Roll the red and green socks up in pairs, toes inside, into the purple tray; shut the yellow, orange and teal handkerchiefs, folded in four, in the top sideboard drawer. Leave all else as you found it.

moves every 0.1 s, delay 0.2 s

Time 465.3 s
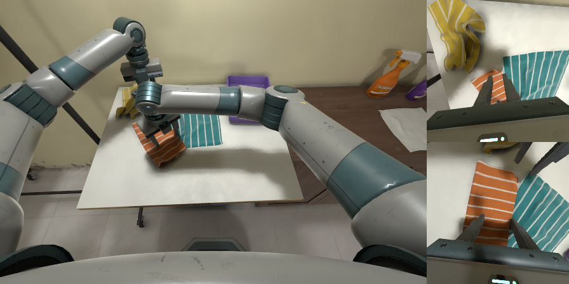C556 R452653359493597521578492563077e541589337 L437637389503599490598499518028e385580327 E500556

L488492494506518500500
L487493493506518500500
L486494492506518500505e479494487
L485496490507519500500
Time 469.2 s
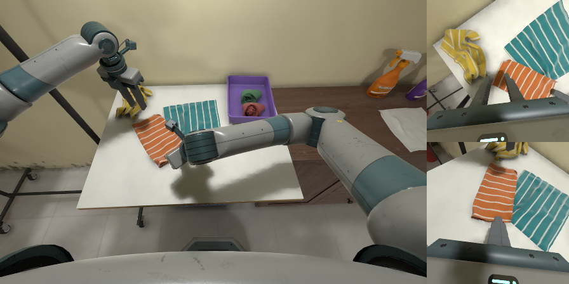C556 R465650341463582543575499566000e572602331 L425633384503600509594500466039e367577315 E500556

R501505500
R500503500
hold
hold
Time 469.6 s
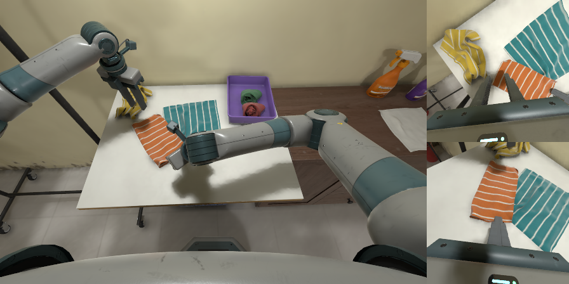C556 R464652341462582543574500567000e573603331 L425633384503600509594500466039e367577315 E500556

R501499499
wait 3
R501500499
hold
R501501499
R503501501
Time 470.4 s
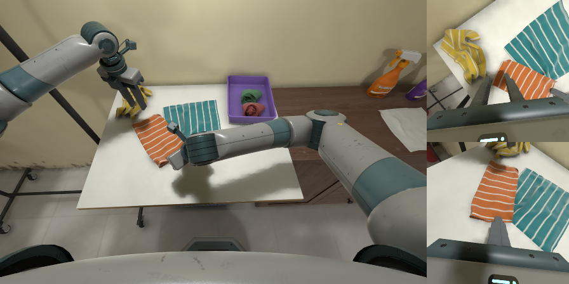C556 R464652341462582543574500567000e573603330 L425633384503600509594500466039e367577315 E500556

R505501502
R507501503
R507501504
R508501504
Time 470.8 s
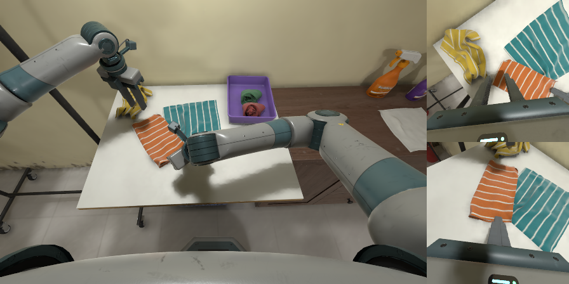C556 R465652342461582543574500567000e574603330 L425633384503600509594500466039e367577315 E500556

R508500504
R508501504
R507501504
hold
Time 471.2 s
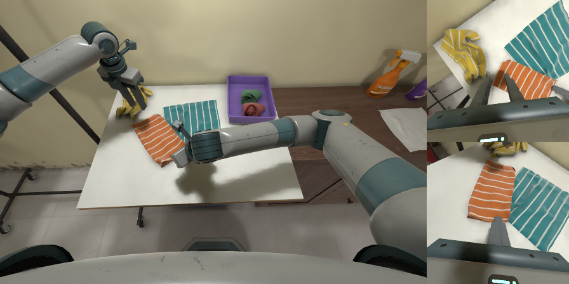C556 R467652344461582543574500567000e577603330 L425634384503600509594500466039e367577315 E500556

R504500501
hold
hold
hold
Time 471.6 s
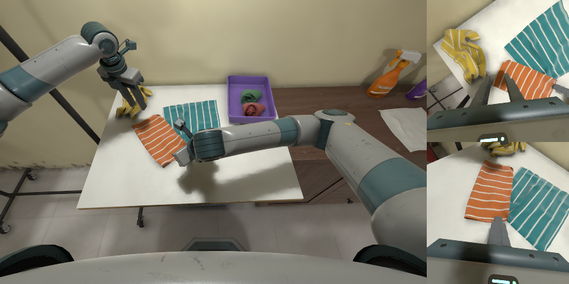C556 R468652344461582543574500567000e578602330 L425634384503600509594500466039e367577315 E500556

R503492497
R505485495500499500514
R508476494499496499507
R511471494498491497512
R515470495496487494500
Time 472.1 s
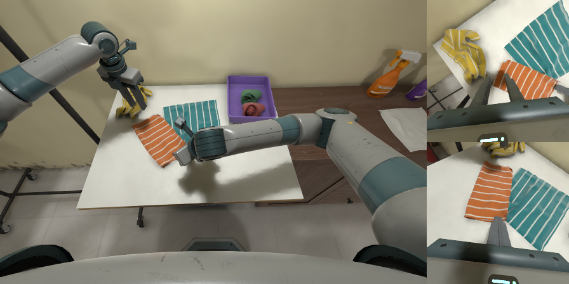C556 R470648343461582542573500568012e579600331 L425633383503600509594500466039e367577315 E500556

R517471495495483493507
R520474495495482492500
R522476495495481493507
R525481496495481493500e524462505
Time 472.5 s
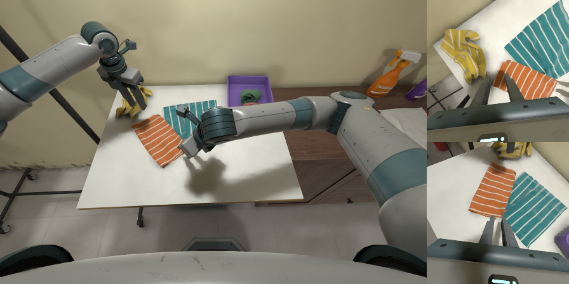C556 R475639342461587531560498580019e585587335 L425633383503600509594500466039e366577315 E500556

R526485496494482493503e524464503
R524490497495484494500
R520494497496488495500
R513497498498493497500
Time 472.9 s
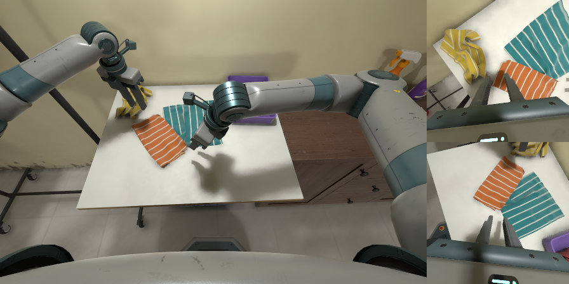C556 R483633341463591517541499591029e593575337 L425633383503600509594500466039e366577315 E500556

hold
hold
hold
L501499499500504500500
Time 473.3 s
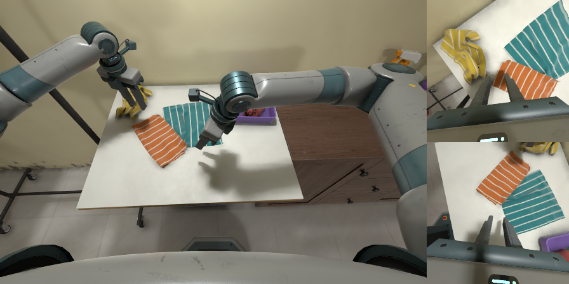C556 R487633341465593513535500594029e595573336 L425634383503600509594500466039e366577315 E500556

L502499498499508501497
L502502498498513501507
L503504497498516502497
L503508497497518502500
L503511497497520502500
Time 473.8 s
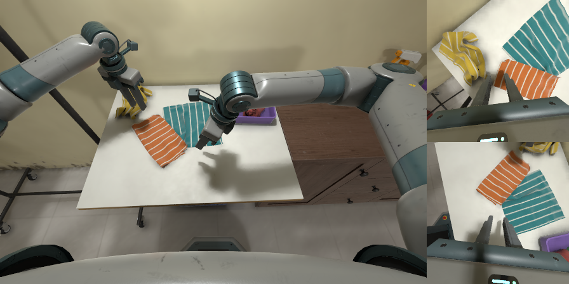C556 R487633341465593513535500594029e595573336 L425634383503600507590500456036e367577315 E500556

L502513497497520502497
L502516497498520502495
L501517498498520502500
L502519498498519502500
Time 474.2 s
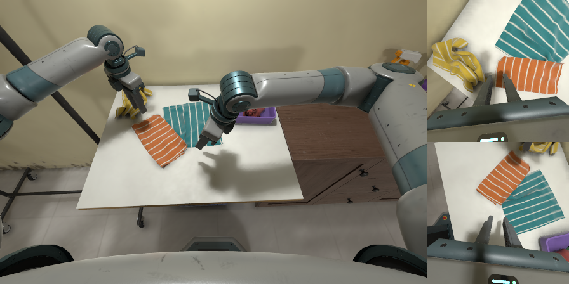C556 R487633341465593513535500594029e595573336 L426638383502600503577500436028e369578317 E500556

L501522499498514501500
L501526499499508501500
L501526499
L501522499500501500503
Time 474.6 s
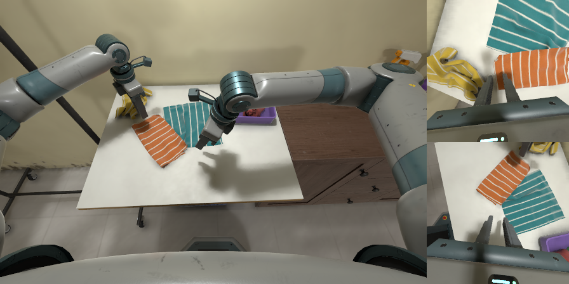C556 R487633341465593513535500594029e595573336 L426647382500600500561500421028e371581317 E500556

L500513499
L500505499500500500496
hold
L501499499
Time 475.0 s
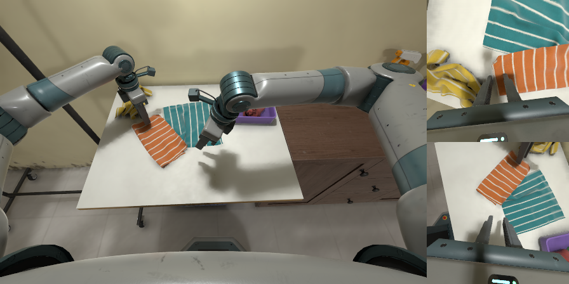C556 R487633341465593513535500594029e595573336 L426653382500600499561499420031e372584317 E500556

hold
hold
hold
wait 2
L501500499
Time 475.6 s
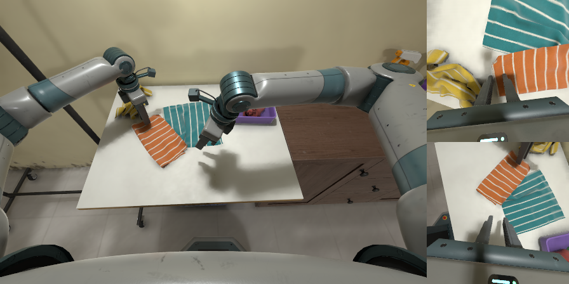C556 R487633341465593513535500594029e595573336 L426653382500600499561499421027e372584317 E500556

hold
hold
L500500499
L501500498
L502500496
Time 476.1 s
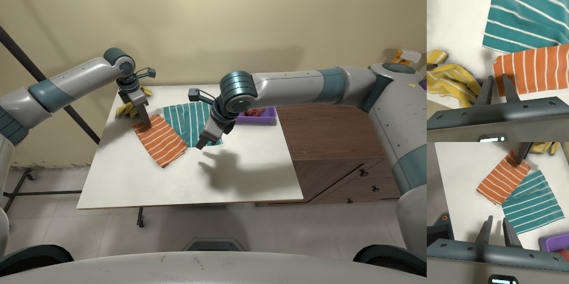C556 R487633341465593513535500594029e595573336 L426654382500600499561499421027e372584317 E500556

L504499495501500500490
L505499494
L505499494500500500490
L504500494500499500492
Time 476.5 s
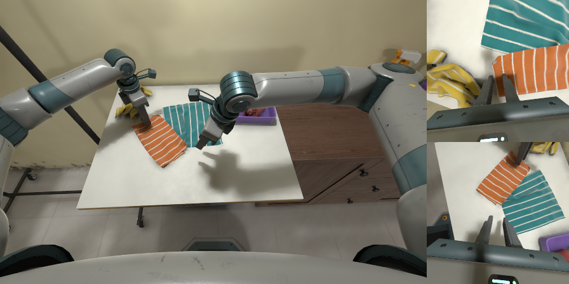C556 R487633341465593513535500594029e595573336 L427654381500600500561500420017e371584316 E500556

L504500495500500500492
L503500497500500500495
L501500498
hold
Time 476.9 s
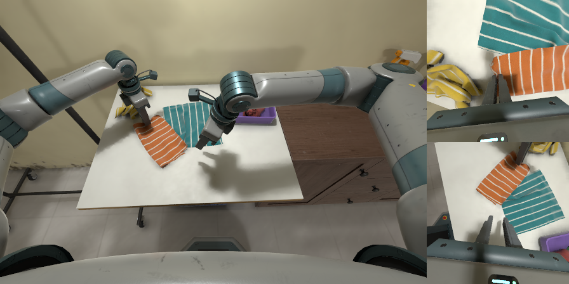C556 R487633341465593513535500594029e595573336 L428654380500600500561500421002e371585316 E500556

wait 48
L500498500499500500506
L499498501499500500519
L498496502498500499500
L497496504498500498510
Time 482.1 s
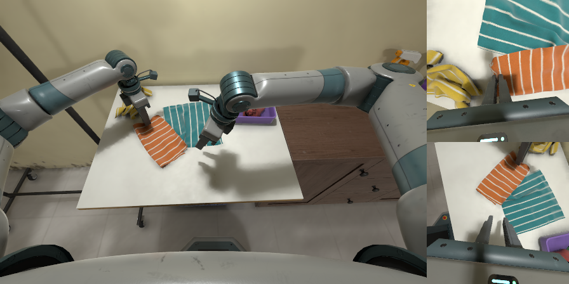C556 R487633341465593513535500594029e595573336 L428654380500600499561499421021e372585316 E500556

L496496505497500497500
L496499505497500497500
L498501503
L500503501
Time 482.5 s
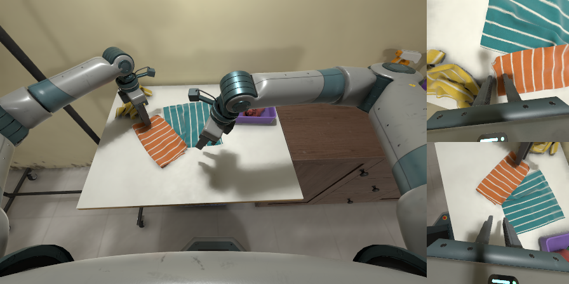C556 R487633341465593513535500594029e595573336 L426653382503600496561495421031e372584317 E500556

hold
hold
hold
hold
L500501499
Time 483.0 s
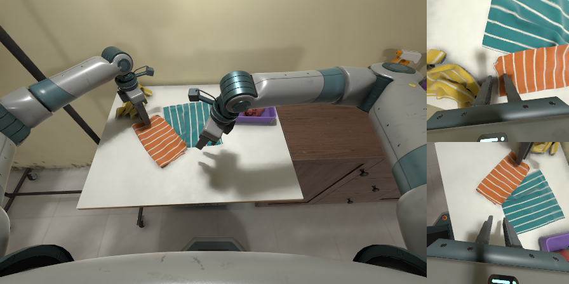C556 R487633341465593513535500594029e595573336 L426654382504600495561494421031e372584317 E500556

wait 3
L501501498
L502501497
L504501495499500500490
L505501493
L506501491499500500489
L507501491
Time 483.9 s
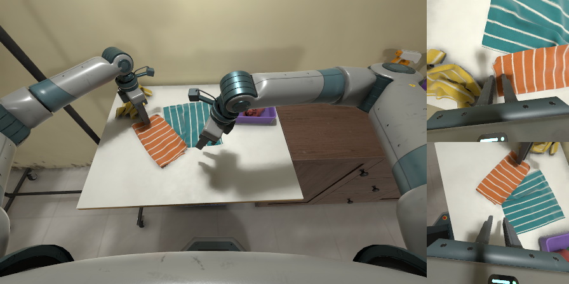C556 R487633341465593513535500594029e595573336 L426654382504600495561494421022e373584317 E500556

L505500492500500500494
L504501495500500500494
L502501497
hold
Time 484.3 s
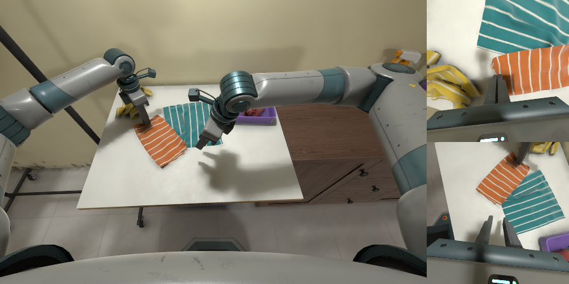C556 R487633341465593513535500594029e595573336 L428654379504600495561494421002e372585317 E500556

hold
hold
hold
hold
hold
hold
hold
L501502498
hold
L501501498
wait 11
L501502499
hold
hold
L501501498
hold
hold
hold
hold
hold
hold
hold
L500502499
hold
hold
L501501499
hold
hold
hold
hold
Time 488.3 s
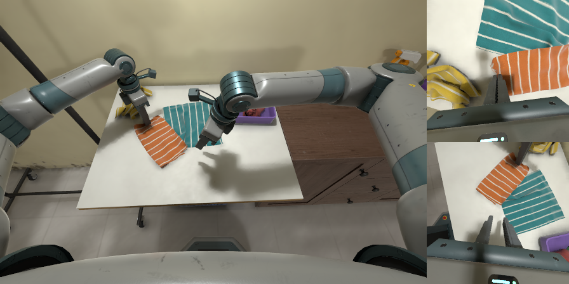C556 R487633341465593513535500594029e595573336 L428654379504600495561493421002e372585317 E500556

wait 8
L501497498
L502495497501500501500
L503490495502500501500
L504486494503500502500
L504483494503500502500
L505482494503500502500
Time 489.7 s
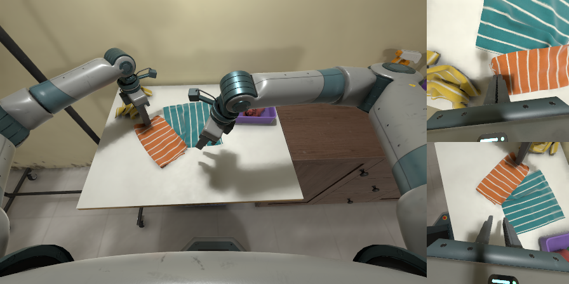C556 R487633341465593513535500594029e595573336 L429652378503600496561496421002e371584316 E500556

L504485495503500502500
L503488496
hold
L501496498
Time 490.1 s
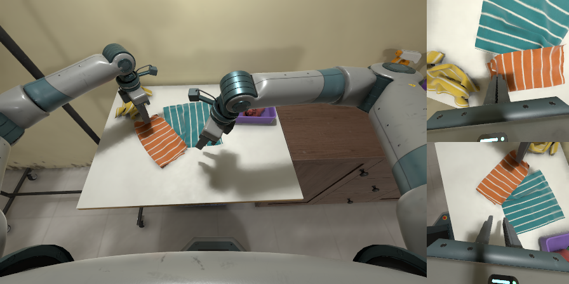C556 R487633341465593513535500594029e595573336 L430647377500600500561500421002e370582316 E500556

hold
hold
L500502501
L498505503499500499500
L496511505498500499500
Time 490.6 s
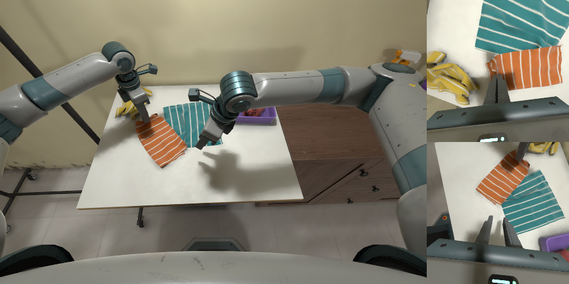C556 R487633341465593513535500594029e595573336 L430646377500600500561500421002e370582316 E500556

L495514507498499498500
L495514507498500498500
L496510505
L498505503
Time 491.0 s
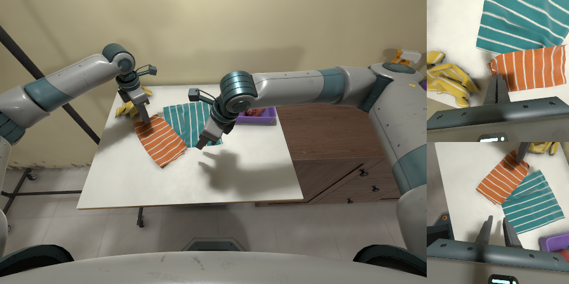C556 R487633341465593513535500594029e595573336 L429650379502600498561497421002e371584316 E500556

L500501501500500500500
hold
L501499499
hold
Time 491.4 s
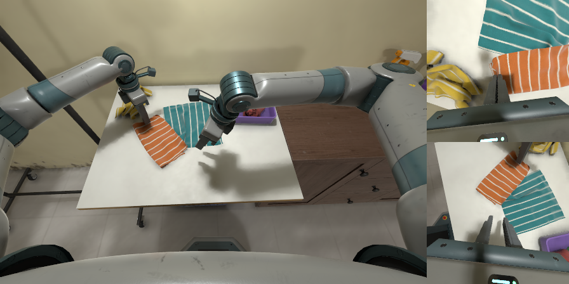C556 R487633341465593513535500594029e595573336 L428652380503600497561495421002e372584316 E500556

L501499499500500500516
L500498499
L499498500500500500532
L499497501
L498498501500500500507
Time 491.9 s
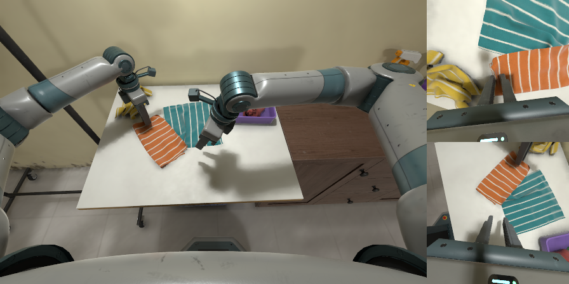C556 R487633341465593513535500594029e595573336 L428652380503600496561495421032e372584316 E500556

L498498501
L499499501
hold
hold
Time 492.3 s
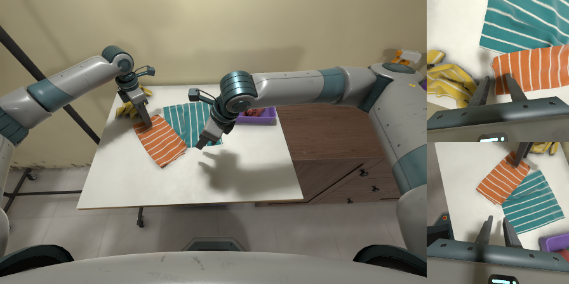C556 R487633341465593513535500594029e595573336 L427652381503600496561495421046e372584317 E500556

hold
L501499499501500500503
L501501498501500501496
L502502497
L503503496500500500496
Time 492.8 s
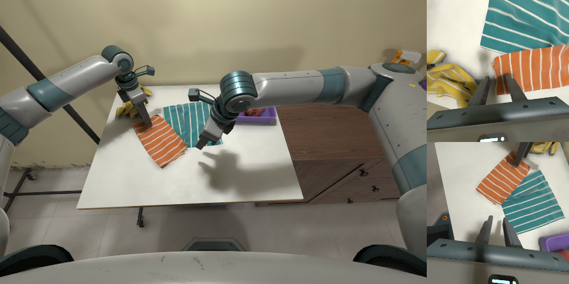C556 R487633341465593513535500594029e595573336 L427652381503600497561496421049e372584316 E500556

L503503497500500500500
L502503497
L502501498
hold
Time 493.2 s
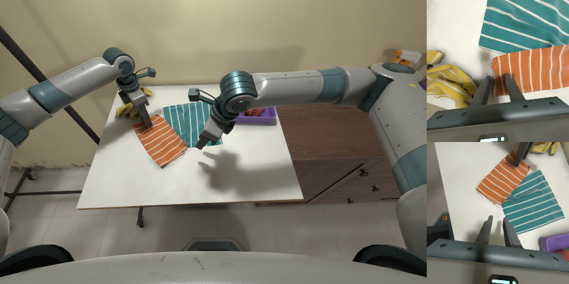C556 R487633341465593513535500594029e595573336 L428653380503600497561496421041e372585316 E500556

L501499499
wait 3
L501500499
L501501499
hold
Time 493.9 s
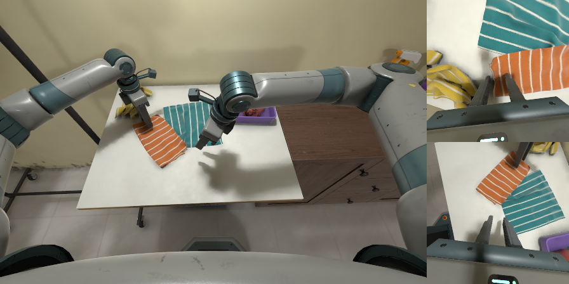C556 R487633341465593513535500594029e595573336 L428654380502600497561496421041e372585316 E500556

L501500498
L503501496
L504501494500500500490
L506501492
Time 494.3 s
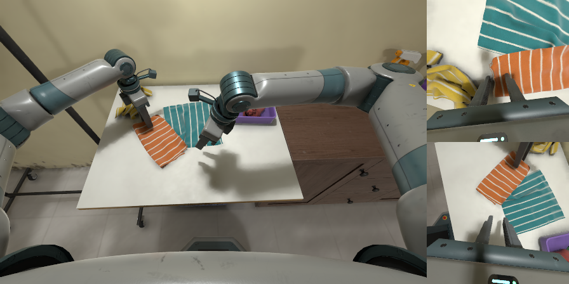C556 R487633341465593513535500594029e595573336 L428654380502600497561497421041e372585316 E500556

L506500492500500500489
L506501492
L505501493500500500490
L505501493
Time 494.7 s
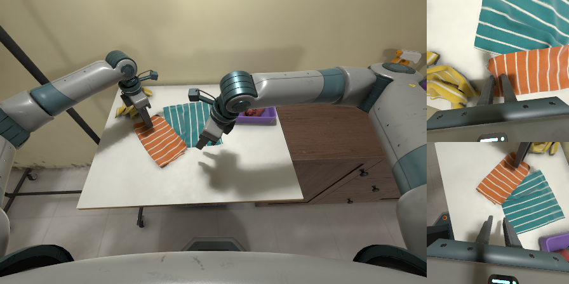C556 R487633341465593513535500594029e595573336 L430654378502600498561497421010e372586316 E500556

L504501494500500500495
L503501495500500500495
hold
hold
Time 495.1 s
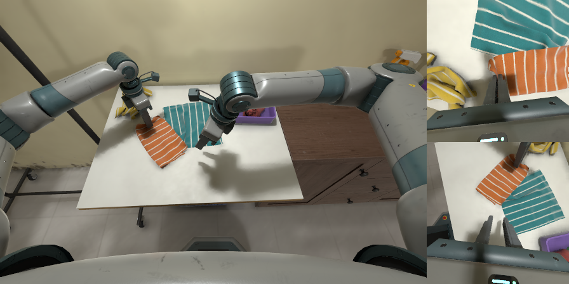C556 R487633341465593513535500594029e595573336 L431654376502600498561497421003e371586316 E500556

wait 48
L501497498
L502494497
L503490496
L503485495501500501500
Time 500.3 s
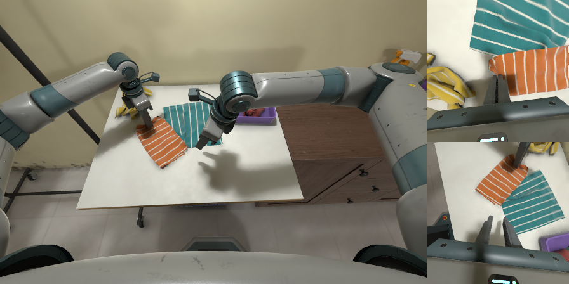C556 R487633341465593513535500594029e595573336 L431654376502600498561497421003e371586315 E500556

L504483494
L504483494501500502500
L504486495
L503489496501500501500
